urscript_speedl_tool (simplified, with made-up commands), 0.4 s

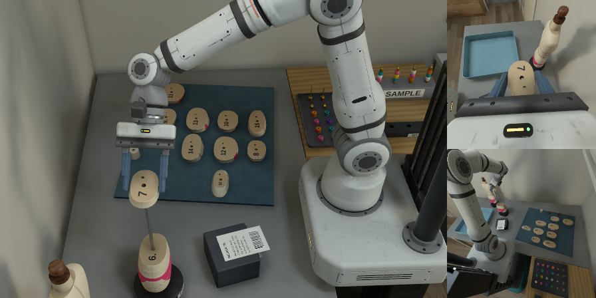R -158 784 703, -5 73 -68, -100 -7 0, 59. Base. Camera 1153, 0 70 72, 100 0 0

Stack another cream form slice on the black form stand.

speedl(in_tool([-0.040, -0.001, 0.041, 0.08, 0.13, 0.09]), a=5)
rq_move(130)
set_base([0.000, 0.000, 0.000])
